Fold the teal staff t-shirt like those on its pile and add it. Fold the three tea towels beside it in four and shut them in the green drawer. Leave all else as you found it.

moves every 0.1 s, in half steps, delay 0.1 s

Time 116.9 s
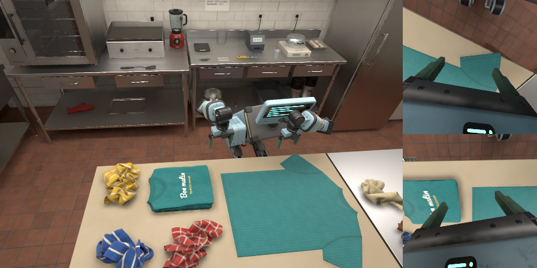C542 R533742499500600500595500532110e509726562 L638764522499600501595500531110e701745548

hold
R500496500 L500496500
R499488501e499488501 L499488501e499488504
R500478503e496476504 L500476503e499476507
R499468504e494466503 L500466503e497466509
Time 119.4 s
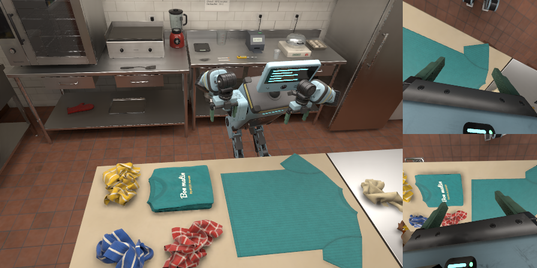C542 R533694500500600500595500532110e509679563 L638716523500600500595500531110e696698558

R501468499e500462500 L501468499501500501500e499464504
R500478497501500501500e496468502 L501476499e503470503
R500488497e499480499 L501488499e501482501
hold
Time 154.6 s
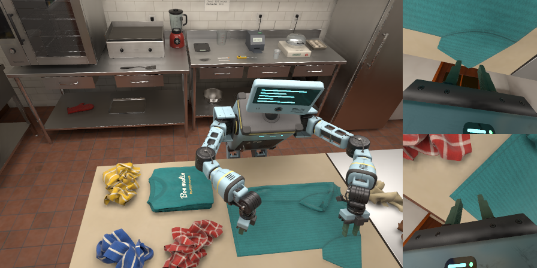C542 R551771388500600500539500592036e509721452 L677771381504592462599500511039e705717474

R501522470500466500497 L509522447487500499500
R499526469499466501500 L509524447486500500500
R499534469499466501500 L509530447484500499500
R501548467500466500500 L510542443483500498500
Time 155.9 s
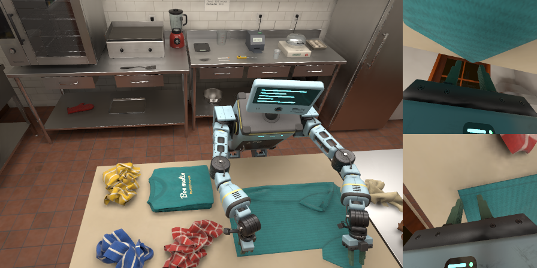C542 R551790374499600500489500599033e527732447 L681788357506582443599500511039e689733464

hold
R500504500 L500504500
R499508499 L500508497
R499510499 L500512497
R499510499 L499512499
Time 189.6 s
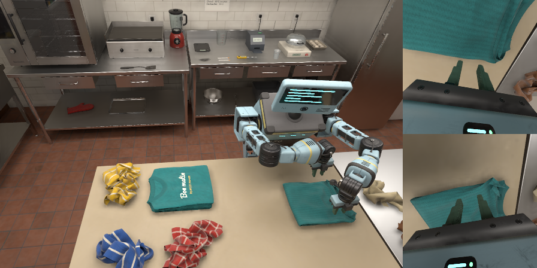C542 R667770469514599502598486510034e586713454 L674770411514599502598486510034e718715468

R419502486500500511505e439492494 L418504494497500511505
R419508486499500510500e438498496 L419508495497500509500
R419512486497500509504e433502497 L419510495499500507504
R422516486500500508500e436504500 L419518495500500508500
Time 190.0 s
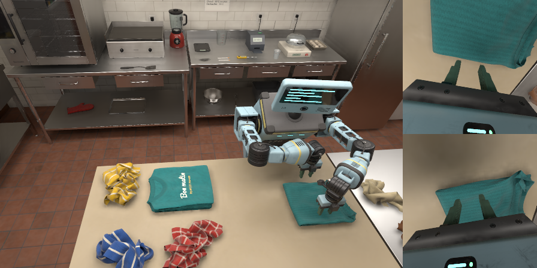C542 R649772467507600501599493510045e573712453 L656771410507600501599493510045e707716466

R426522488500500508503 L422522495500500508503
R435532490499500507500 L431532495499500507500
R446542493500500506500 L439542494497500506500
R466544495 L460544495
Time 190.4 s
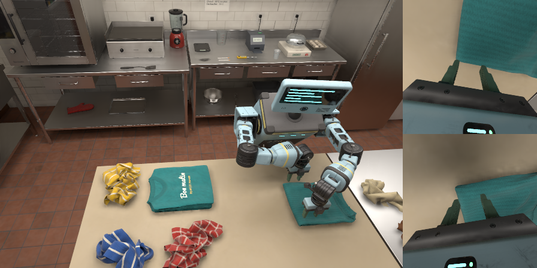C542 R633778465501600500599498510048e559714453 L639778409501600500599499510048e694721464

R484538496499500501500 L479538496
R496520499 L493522499
hold
hold
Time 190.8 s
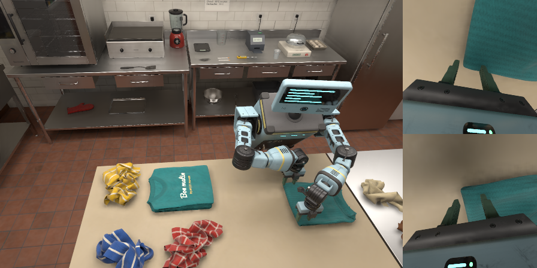C542 R630784464500600500599500511048e555718453 L635784409500600500599500511048e688726464

hold
R500502500
R500504500 L500504500
R500508500 L500508500
R500510500 L501510499
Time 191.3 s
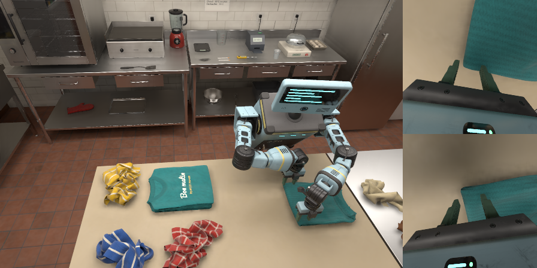C542 R630784464500600500599500510048e555718453 L635784409500600500599500510048e688726464

R500512500 L501510499
R500512500 L500512500
R497510500 L500512500
R497510500 L500510500
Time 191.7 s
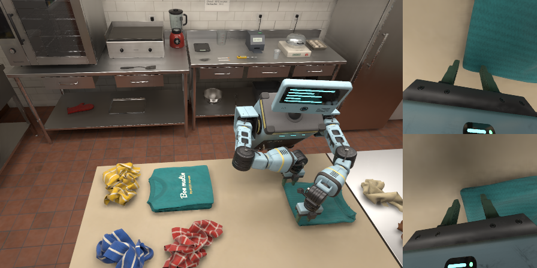C542 R630787464500600500599500510048e555720452 L635787409500600500599500510048e688727464

R500512500 L501510499
R500512500 L501512499
R500510500 L500512500
R500510500e503498500 L500510500
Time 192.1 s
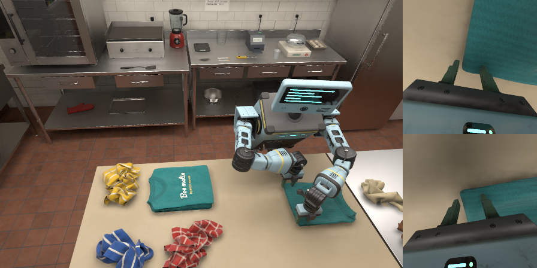C542 R629789464500600500599500510048e555721452 L635789408500600500599500510048e688728464

R500510500 L501510499
R499510499 L501510499
R497512500501500501500 L500512500
R497512500 L500512500
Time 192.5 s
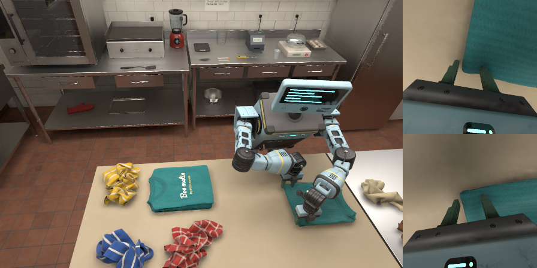C542 R629792464500600500599500510048e555722452 L635791408500600500599500510048e688730464

R500512500 L501512499501500501500
R500512500 L501510499
R500512500 L500510500
R500498500 L500498500
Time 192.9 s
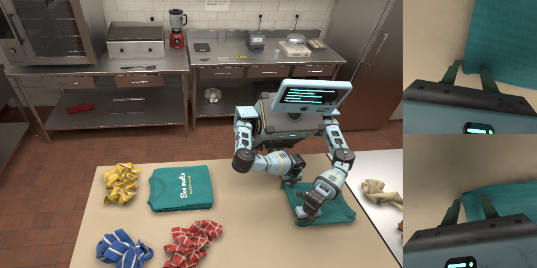C542 R629794464500600500599500510048e556723452 L635794408500600501599500510048e688731464

hold
hold
hold
hold
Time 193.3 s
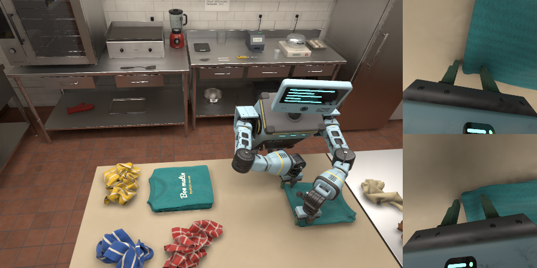C542 R629793464500600501599500510048e556723452 L635793408500600500599500510048e688731464

hold
R500502500 L499502499
R500504500 L499504499
L500506500
R500504500 L500506500
L500506500
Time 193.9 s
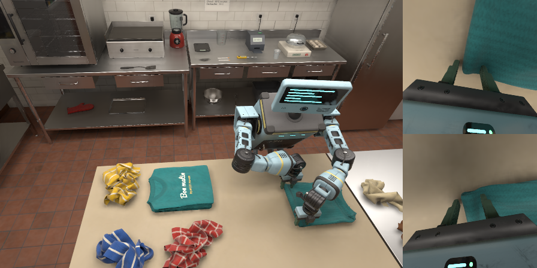C542 R629793464500600500599500510048e556723452 L635794408500600500599500510048e688731464

R499506499
R500506500500500500496 L500506500500500500496
L501506499
R500506500500500503496 L501506499499500501496
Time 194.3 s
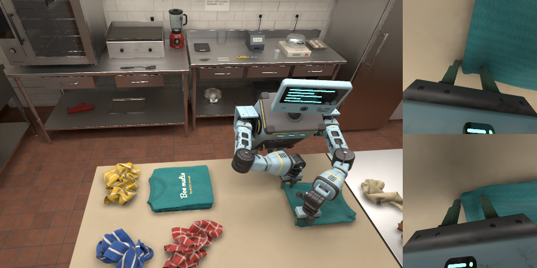C542 R629794464501600500599499510045e555723452 L635794408500600500599500511044e688731464

R503506500 L503506500
R503506500500500500494 L503508500501500501494
hold
R500506500501500501497 L500506500500500500496
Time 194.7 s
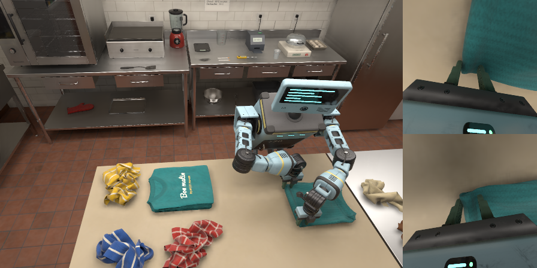C542 R630794465501600500599499510035e556723452 L636794408500600500599500511035e689731464

hold
R501506499500500503495 L503508500500500503496
R503506500
R501506501499500501496 L501508501500500500495
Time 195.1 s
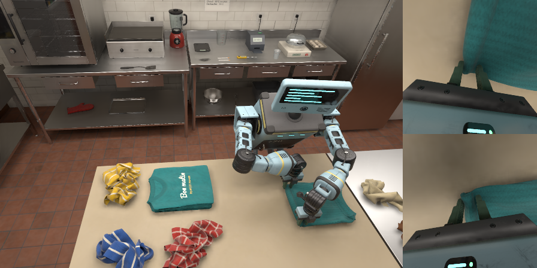C542 R631794465501600500599499510028e557723452 L637794408500600500599500511029e689731464

R500506500 L503508500
R501506499501498501495 L501508499501500501496
L503508500
R501506501501500501496 L501508501500500500495
